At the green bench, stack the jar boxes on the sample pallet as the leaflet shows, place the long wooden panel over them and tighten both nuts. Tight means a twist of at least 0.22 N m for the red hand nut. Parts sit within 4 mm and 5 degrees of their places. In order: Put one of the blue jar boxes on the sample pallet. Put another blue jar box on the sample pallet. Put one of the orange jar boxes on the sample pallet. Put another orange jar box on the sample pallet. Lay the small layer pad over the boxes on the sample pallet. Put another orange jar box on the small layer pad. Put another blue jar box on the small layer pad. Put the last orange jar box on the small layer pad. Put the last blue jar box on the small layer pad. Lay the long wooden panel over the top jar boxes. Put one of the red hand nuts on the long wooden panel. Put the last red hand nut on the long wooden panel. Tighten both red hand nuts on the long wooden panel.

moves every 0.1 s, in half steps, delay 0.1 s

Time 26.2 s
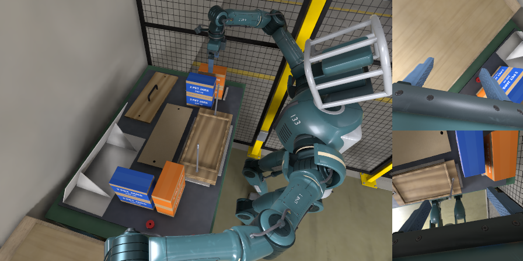C553 R528659468501600500529499596110e594623497 L454660265459591494479497598090e546633280

L484526597500516496500
L484526601500518496500
L484528603500518498500
L484528603498518498500
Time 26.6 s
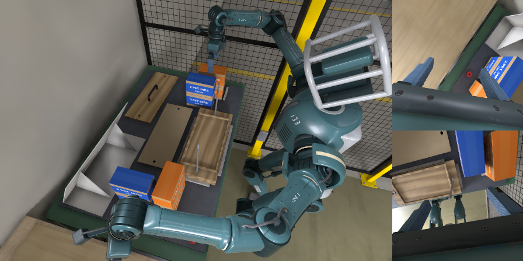C553 R528659468501600500529499596110e594623498 L450665286461592499492498600090e545634281

L484526601498516498500
L484528601500516496500
L486530601500518496500
L484530601500518498500
